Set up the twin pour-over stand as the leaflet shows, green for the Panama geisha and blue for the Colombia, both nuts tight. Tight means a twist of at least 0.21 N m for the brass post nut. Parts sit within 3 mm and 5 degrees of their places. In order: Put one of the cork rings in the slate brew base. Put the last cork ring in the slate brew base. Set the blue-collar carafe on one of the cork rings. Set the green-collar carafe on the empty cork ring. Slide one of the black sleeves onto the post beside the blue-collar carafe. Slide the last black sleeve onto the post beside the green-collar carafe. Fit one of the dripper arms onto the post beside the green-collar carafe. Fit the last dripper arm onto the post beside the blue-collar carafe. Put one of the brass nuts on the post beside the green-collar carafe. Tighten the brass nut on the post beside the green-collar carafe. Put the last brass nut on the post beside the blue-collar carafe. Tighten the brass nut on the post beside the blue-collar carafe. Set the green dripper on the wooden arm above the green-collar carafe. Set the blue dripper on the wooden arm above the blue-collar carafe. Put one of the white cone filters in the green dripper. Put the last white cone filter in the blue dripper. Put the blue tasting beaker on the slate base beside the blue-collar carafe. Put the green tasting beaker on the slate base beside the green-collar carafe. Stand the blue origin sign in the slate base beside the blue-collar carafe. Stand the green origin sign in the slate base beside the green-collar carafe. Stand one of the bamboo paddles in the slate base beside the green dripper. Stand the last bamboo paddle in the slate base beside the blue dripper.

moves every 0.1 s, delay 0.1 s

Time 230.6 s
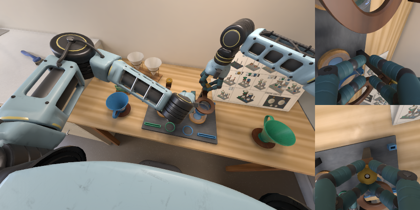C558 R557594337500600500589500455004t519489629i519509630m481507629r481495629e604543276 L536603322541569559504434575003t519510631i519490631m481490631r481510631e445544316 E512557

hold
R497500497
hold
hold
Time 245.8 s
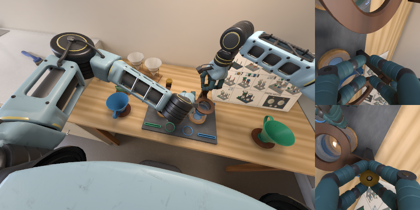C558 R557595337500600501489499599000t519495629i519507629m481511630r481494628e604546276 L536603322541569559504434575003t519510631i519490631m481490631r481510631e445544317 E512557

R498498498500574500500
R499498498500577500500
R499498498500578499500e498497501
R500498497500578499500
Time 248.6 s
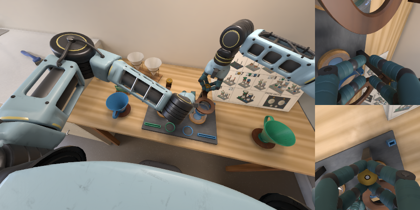C558 R557595337500600500581500441000t519493630i519505629m481508629r481493629e604544276 L536603322541570559504434575003t519510631i519490631m481490631r481510631e445544316 E512557

hold
hold
R499499498
hold
hold
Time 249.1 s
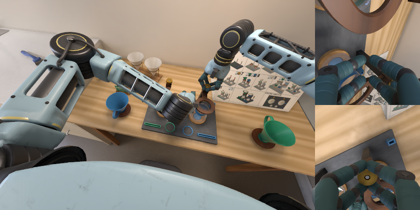C558 R557595337500600500580500440000t519493630i519505629m481507629r481493629e604544276 L536603322541570559504434575003t519510631i519490631m481490631r481510631e445544316 E512557

hold
R499499499
hold
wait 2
Rt500502499i500498499
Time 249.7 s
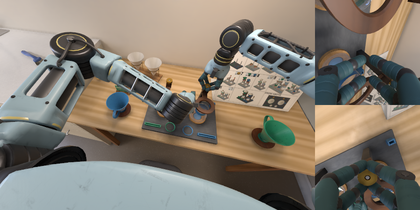C558 R558595338500600500580500440000t519493629i519506629m481508630r481493629e603545277 L536603322541569559504434575003t519510631i519490631m481490631r481510631e445544317 E512557

Rt500501499i500499499
Ri500498499m500497499
hold
Ri500498499
R499499498t499500500i500499499m500498499r500502499
R498499496t499495501i500504501m500502500r500498501
R498498495500496500500t499490502i500510502m500507501r500492502
R498498495500488500500t500489502i500513502m500509502r500490502
R498498496500473500500t500492501i500512502r500490502
R498499497500454500500t500495500i500508501r500494501
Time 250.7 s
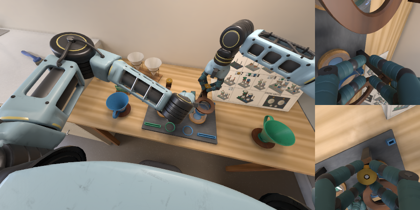C558 R557595338500600500582500443011t519485631i519512630m481512630r481488630e604544277 L536603322541569559504434575003t519510631i519490631m481490631r481510631e445544317 E512557

R498499498500438500500t500498500i500503500m500502500r500498500
R499500499500429500500t500501500i500499500e498500502
R499500499500425500500
R500499499500424500500t500502500
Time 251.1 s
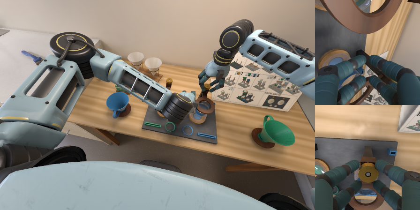C558 R557594337500600500600500495023t519481631i519519631m481517631r481483631e604545277 L536603322541569559504434575003t519510631i519490631m481490631r481510631e445544317 E512557

R499499498500423500500t500502500i500498500
R499499498500423500500t500501500i500497500e500501500
R499499498500423500500i500498500
R499499499500423500500
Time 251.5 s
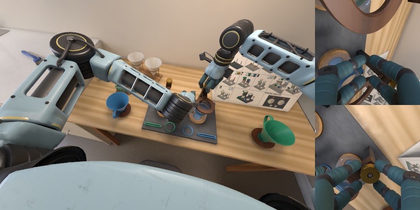C558 R557594337501600500572500570019t519483631i519519632m481517631r481483631e604545277 L536603322541569559504434575003t519510631i519490631m481490631r481510631e445544317 E512557

R500499499500425500500i500497499e499499501
R500499499500428500500i500499499
R499499499500441500500
R499499499500461500500
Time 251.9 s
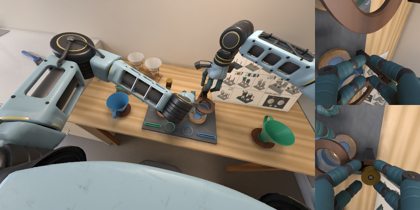C558 R557595337500600500499500600017t519483631i519516631m481517631r481483631e604546277 L536603322541569559504434575003t519510631i519490631m481490631r481510631e445544317 E512557

hold
hold
hold
hold
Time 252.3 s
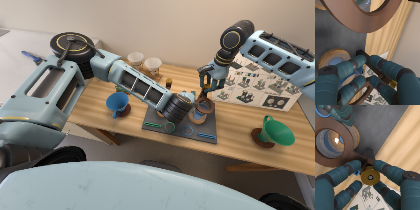C558 R557595337500600501466500594017t519483631i519516631m481517631r481483631e604546276 L536603322541569559504434575003t519510631i519490631m481490631r481510631e445544317 E512557

hold
Rt500505500i500496500r500504500
hold
Rt500505500r500504500
Rt500504500i500496500r500504500
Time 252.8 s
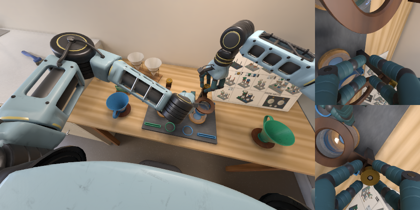C558 R557595337500600501465500594012t519486631i519514631m481517631r481486631e604546276 L536603322541569559504434575003t519510631i519490631m481490631r481510631e445544317 E512557

Rt500501499i500499499m500497499r500502499
Rt500504498i500495498m500492498r500506498
Rt500506497i500491496m500487496r500510496
Rt500507497i500490496m500486495r500510496
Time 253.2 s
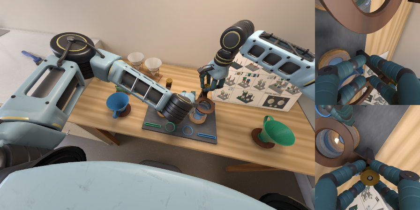C558 R557595337500600501465500594001t519492629i519509629m481516631r481491630e604546276 L536603322541569559504434575003t519510631i519490631m481490631r481510631e445544317 E512557

Ri500491496m500487495r500509496
Rt500504499i500492497m500487495r500508496
R498499497i500492497m500489496
hold
R498499497500504500500i500491497m500489496r500508497
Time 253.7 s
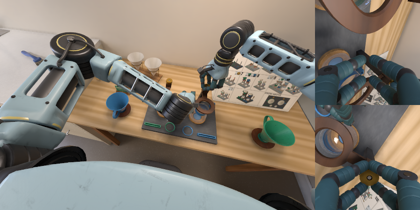C558 R557595337500600501465499594000t519495629i519508629m481512630r481493629e604546276 L536603322541569559504434575003t519510631i519490631m481490631r481510631e445544317 E512557

R498499497500512500500
R498499497500527500500t500504499
R498499497500546500500i500491496m500489496e498499502
R498499497500562500500r500507497
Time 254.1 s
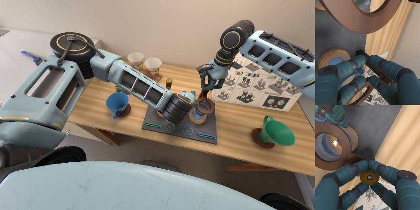C558 R557595337500600501486499599000t519495629i519507629m481512630r481495628e604546276 L536603322541569559504434575003t519510631i519490631m481490631r481510631e445544317 E512557

R498499498500572500500t500503499i500492497r500506498
R499499498500576500500t500502499i500493498m500492497r500504499e497498503
R499499498500578500500t500501499i500495498m500493497r500502499
R500499497500579500500i500499500m500495498r500499500
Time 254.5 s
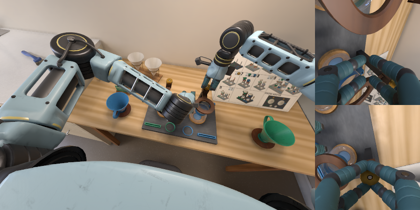C558 R557595337500600500559500581000t519495629i519504629m481512630r481497628e604545276 L536603322541569559504434575003t519510631i519490631m481490631r481510631e445544316 E512557

R500499497500579500500t500500501i500502501m500496499r500498501
R500499496500573500500i500504502r500496502e498498502
R500499497500493500500t500501500i500506502m500496499e498500502
R500499497i500508503
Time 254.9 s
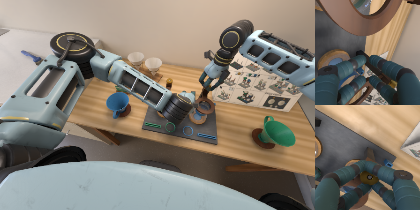C558 R557595337500600500596500527000t519492631i519502628m481513631r481498628e604545276 L536603322541569559504434575003t519510631i519490631m481490631r481510631e445544316 E512557

Ri500504502
Rt499500500m500497499r500498500
Rt500499500m500496499
R501500498500501500500t500498500i500499500m500498499r500499500
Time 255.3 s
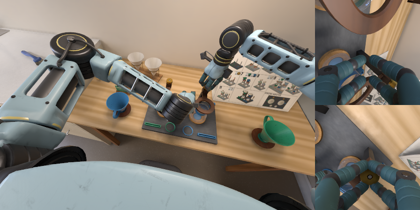C558 R557595338500600501583500556000t519494630i519507630m481511630r481495629e604545277 L536603322541569559504434575003t519510631i519490631m481490631r481510631e445544317 E512557

R500500497500515500500t500498500i500499500m500499500
R500500497500530500500i500501500r500498501 Lm500500501
R500500497500531500500i500499500m500498499r500500501
Rt500499501i500504502m500497500r500496502
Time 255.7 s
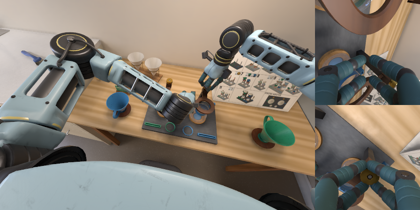C558 R557595338500600501591500542000t519492630i519506629m481513631r481494629e604546276 L536603322541569559504434575003t519510631i519490631m481490631r481510631e445544317 E512557

Rt500499501i500506502m500495500r500495502
Ri500507503m500493500
Ri500508503m500492499
Ri500510503m500491498r500500499
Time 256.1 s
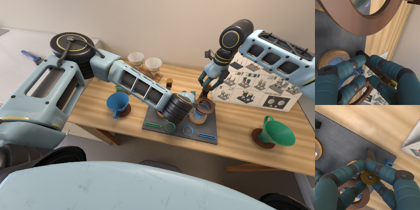C558 R557594338500600501595500530000t519490631i519504629m481514633r481489631e604546276 L536603322541569559504434575003t519510631i519490631m481490632r481510631e445544316 E512557

R500499498500500500500m500490497r500501500
Ri500512504m500489497
Ri500513504m500488496
Ri500513504m500488495
R501500498i500514504m500487495 Lm500500499
R501500498500502500500i500515504m500486494
R501500498500506500500i500516505m500485494
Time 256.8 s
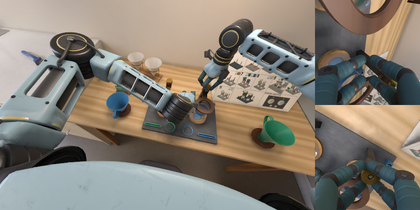C558 R557594338500600501595500531000t519490631i519505630m481514633r481490631e604546277 L536603322541569559504434575003t519510631i519490631m481490631r481510631e445544317 E512557

R501500498500510500500i500517505m500485493
Ri500518505m500484493
R501500498500507500500i500519505m500483492
Ri500520505m500482492
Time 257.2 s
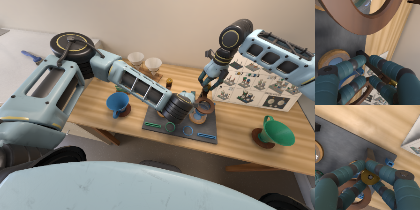C558 R557594338500600501597500525000t519490631i519505629m481515633r481490631e604546277 L536603322541569559504434575003t519510631i519490631m481490631r481510631e445544317 E512557

R501500497i500521505m500481491
Ri500523506m500480491
Ri500524506m500479490 Lm500500501
R500499498500500500500i500525506m500478490
Ri500526506m500478489
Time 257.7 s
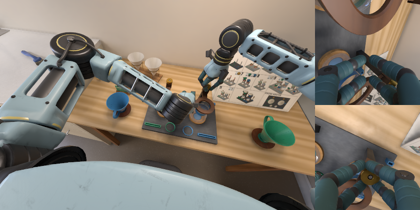C558 R557594338500600501597500524000t519490631i519505629m481514633r481490631e604546277 L536603322541569559504434575003t519510631i519490631m481490631r481510631e445544317 E512557

Ri500527506m500477489
Ri500528506m500476488 Lm500499500
R500499499500500500500i500528506
Ri500529506m500475487
Ri500530506m500474486
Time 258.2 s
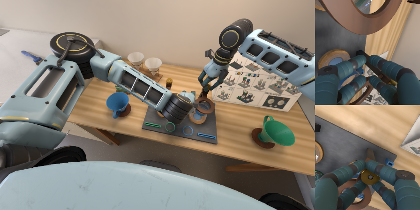C558 R557594338500600501597500526000t519490631i519506630m481514633r481490631e604546277 L536603322541569559504434575003t519510631i519490631m481490631r481510631e445544317 E512557

Ri500515503m500475487
Ri500488498m500486492
Ri500480496m500507504
Ri500481496m500513507
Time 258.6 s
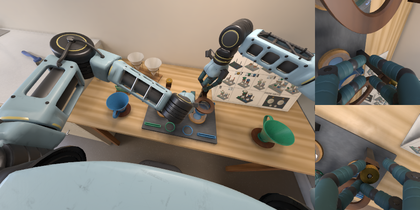C558 R557594338500600501597500526019t519490631i519525635m481495624r481486633e604546277 L536603323541569559504434575003t519510631i519490631m481490631r481510631e445544317 E512557

Rm500514507
Rt500493499i500501498m500520506r500497498
R500501500t500489500i500506498m500528507r500493499
Rt500490500i500507498m500532507r500493499
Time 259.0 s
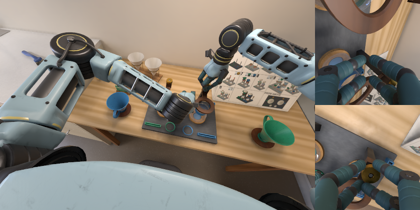C558 R557594338500600501597500525011t519489631i519516633m481498625r481486633e603546278 L536603323541569559504434575003t519510631i519490631m481490631r481510631e445544317 E512557

Ri500506498m500531505
Ri500502500m500525503
Rm500503500
Ri500498501m500492500
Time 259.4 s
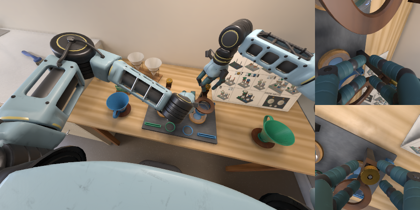C558 R557594338500600501597500525027t519480631i519522631m481532632r481480632e603546277 L536603322541570559504434575003t519510631i519490631m481490631r481510631e445544317 E512557

R500498497500502500500m500488500 L498498498
R500498498500503500500i500499500 L495498498
R500493498500503500500 L486495498
R499487499 L479493497
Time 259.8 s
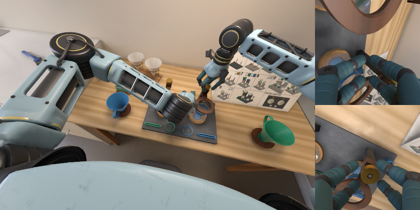C558 R557594338500600501597500524025t519479631i519521631m481523632r481480632e603546277 L535603322541569559504434575003t519510631i519490631m481490631r481510631e445544317 E512557

R499479499 L476492497
R499475499 L479493497
R499476499 L486495498
R499481499
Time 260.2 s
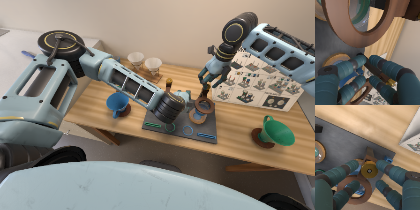C558 R557589338500600501597500522025t519479631i519521631m481521632r481480632e603544277 L529601322541569559504434575003t519510631i519490631m481490631r481510631e439543317 E512557

R500488499 L497499499
R500494499
hold
hold
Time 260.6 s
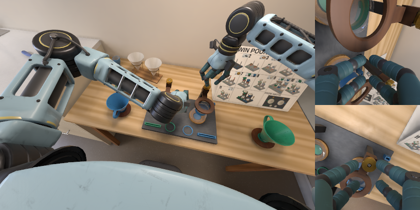C558 R557585338500600501597500522025t519479631i519521631m481521632r481480632e603542277 L528600321541569559504434575003t519510631i519490631m481490631r481510631e437542317 E512557

hold
R500502499500492500500t500501500i500499500m500497499r500502499 L503501499
R500504499500482500500t500505498i500493498m500491497r500508497 L507502500
R501507499500468500500t500503500i500497500m500497500r500503500 L513504501
R501510500499457500500t500505499i500492498m500492498r500508498 L517505501
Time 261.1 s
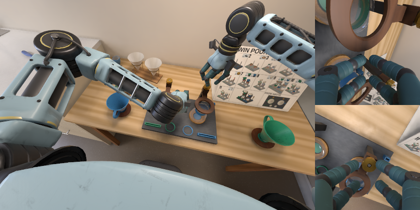C558 R557585338500600501596500528023t519481631i519519631m481519631r481481631e603543278 L528601322541569559504434575003t519510631i519490631m481490631r481510631e438543317 E512557

R501513500499453500500t500499501i500501501m500501501r500498501e500504501 L517506501e518501500
R501515500499456500500t500499501m500502501 L515505501e516502500
R501517499500468500500i500503501 L511503501
R501519499500480500500 L507502500
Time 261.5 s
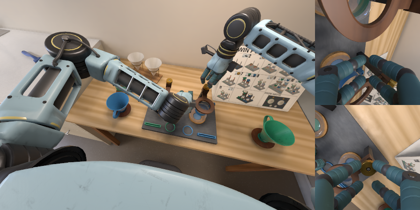C558 R557589338500600500570500572018t519482631i519517631m481516631r481484631e603545277 L534603322541570559504434575003t519510631i519490631m481490631r481510631e444544317 E512557

R500516499m500501500
R499513499
R499507499
hold
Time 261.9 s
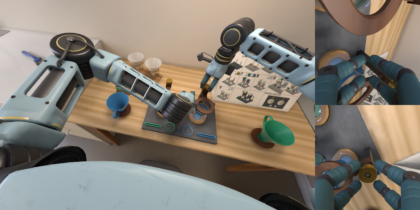C558 R558594338500600500560500580020t519482632i519517631m481517631r481482631e603546277 L535603322541569559504434575003t519510631i519490631m481490631r481510631e445544317 E512557

hold
hold
Rt500506499i500495500m500495500r500505500
hold
Rt500506500m500495500
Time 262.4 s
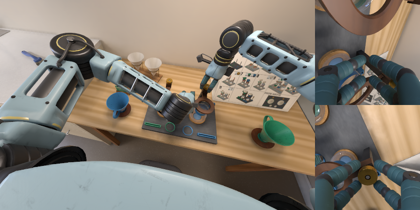C558 R558595338500600500560500580018t519483632i519517631m481517631r481483631e603547277 L535603323541569559504434575003t519510631i519490631m481490631r481510631e445544317 E512557

Rt500504500i500495500m500495500r500505500
Rt500502500i500496499m500496499r500504499
Rt500510495i500485493m500484492r500515493
Rt500516492i500476487m500475486r500524487
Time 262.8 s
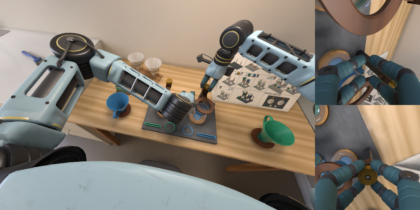C558 R558595338500600500560500580007t519489631i519511631m481512631r481489631e603547277 L535603323541569559504434575003t519510631i519490631m481490631r481510631e445544317 E512557

Ri500479488m500477487r500521488
R499498499500503500500t499509495i500482490m500484491r500517490
R499498499500520499500t499506497i500484492m500487493r500516492
R499498499500536499500i500486493m500488494r500514493
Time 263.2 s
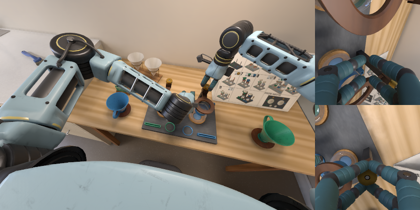C558 R558595338500600500561500579000t519496628i519507629m481504628r481493629e603547277 L535603322541569559504434575003t519510631i519490631m481490631r481510631e445544317 E512557

R499498499500535500500t499505497m500489494
R499498499501523500500t499506498m500488494
Ri500490495m500489495r500511495
Rt499506498m500489495r500509495
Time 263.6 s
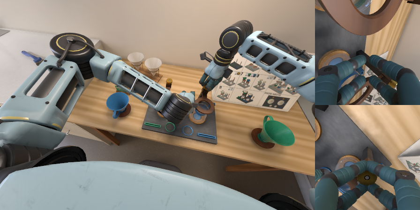C558 R558595338500600500583500556000t519494628i519504628m481505628r481496628e603547277 L535603322541569559504434575003t519510631i519490631m481490631r481510631e445544317 E512557

Ri500492496m500490496r500508496
R499498499500501500500t499505498i500494497m500491496r500507497
Rt500503499i500495498m500493497r500505498
R499498499500502500500t500502500i500497499m500495498r500503499
R499498499500511500500i500498499m500496499r500502499
R498499499500519500500t499501500i500499500m500497500r500501500
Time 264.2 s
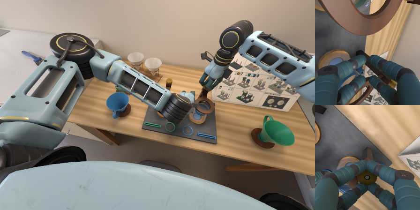C558 R558595338500600500584500554000t519494629i519504629m481506629r481496629e603547277 L535603322541569559504434575003t519510631i519490631m481490631r481510631e445544317 E512557

R498499499500518500500t499501500i500501500m500498500r500500501
R499499499500512500500t499501500i500502501m500498500r500498501
R499499499t499501500i500504501m500498499r500495502
Rt499500500i500506502m500498499r500492502
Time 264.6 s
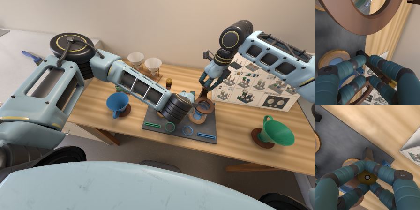C558 R558595338500600500592500539000t519492630i519502628m481508631r481499628e603547277 L535603323541569559504434575003t519510631i519490631m481490631r481510631e445544317 E512557

Ri500508503m500498499r500492503
Rm500499499 Lm500501500
Ri500506503m500499500r500494503
Ri500502501r500498501
Rt500499500i500501500m500501500r500499500
Rt500497500i500503500m500503500r500496500
Rt500494500i500506500m500505500r500494500
Rt500487500i500518502m500513500r500482502
Rt500488500i500523504m500513500r500477504
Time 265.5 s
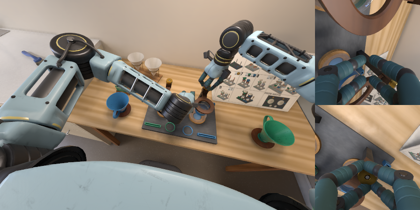C558 R558595338500600500592500538000t519489631i519501627m481511631r481499627e603548277 L535603323541569559504434575003t519510631i519490631m481490631r481510631e445544317 E512557

Rt500493500i500527505m500508500r500472505 Lm500499500
Rt500499500i500531506m500502500r500469506
Ri500533506r500467506
Ri500511502r500491502
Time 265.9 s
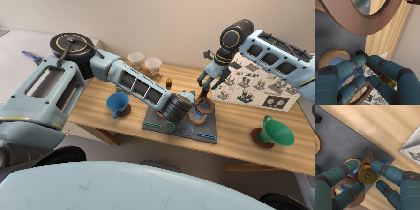C558 R558595338500600500592500538024t519479631i519519630m481522631r481480630e604547277 L535603323541569559504434575003t519510631i519490631m481490631r481510631e445544317 E512557

R499499499i500495500r500505500 L498499499
R499497499i500489500r500511500 L495498498
R499492499i500490499 L487495498
R499487499i500494500r500506500e499492500 L480493497
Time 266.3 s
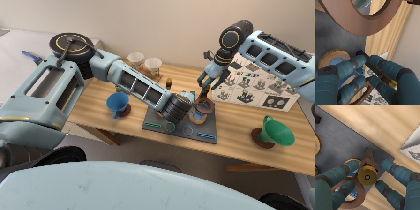C558 R558595338500600500593500538031t519480631i519527631m481521631r481474631e603547277 L535603322541569559504434575003t519510631i519490631m481490631r481510631e444544317 E512557

R499480499 L477492496
R499475499 L479493497
R499475499 L485495497
R500480499
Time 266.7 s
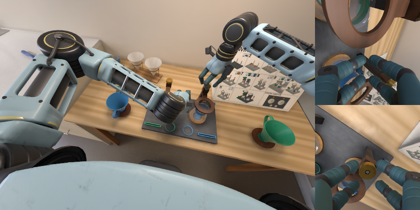C558 R558588338500600500593500537025t519480631i519521631m481520631r481479631e603543277 L529600322541569559504434575003t519510631i519490631m481490631r481510631e437542317 E512557

R500488499
hold
hold
hold
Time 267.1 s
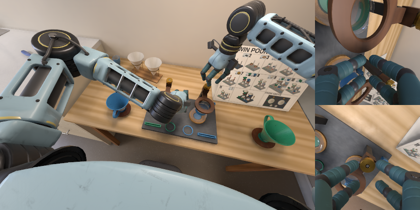C558 R558584338500600500593500537025t519480631i519521631m481520631r481480631e603542278 L527600321541569559504434575003t519510631i519490631m481490631r481510631e436542317 E512557

hold
R503499496t500488500i500512500m500512500r500488500 L499494499499500500500e500493499
R509499492500499500500t500476500i500524500m500524500r500476500 L498488500498500501500
R520499484500498500500t500466500i500535500m500535500r500465500 L494474500496500503500
R532499476500496500500t500466501i500537500m500537500r500463500 L488463500494500505500
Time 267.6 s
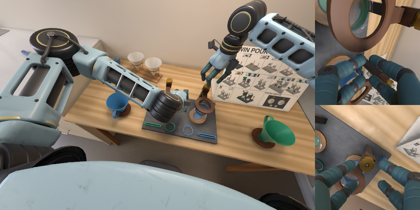C558 R559585338500600500593500538043t519470631i519529632m481529631r481471632e604542277 L527599321541570559504434575003t519510631i519490631m481490631r481510631e436541316 E512557

R545499468500494500500i500527499r500473499 L476453501492500506500
R555500462500492500500t500488500 L464450502490500507500
R561500457500492500500t500495499m500506499 L449457503488500508500
R563500455499491499500 L437467504487500509500e437487476
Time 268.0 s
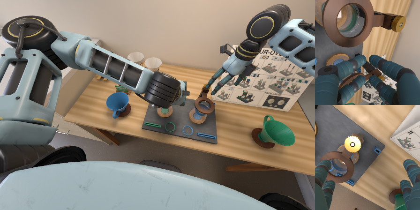C558 R570585330500600501590500543112t519436632i519564632m481564632r481436632e613544267 L521587322537576553507440580003t519510631i519490631m481489631r481510631e429534314 E512557

R565500454499491499500 L428479504487500509500e432496470
R565500454499491499500 L423488504487500509500e432503464
R565503454499491499500 L421494505487500509500
R565506454499492500500 L420497505486500510500
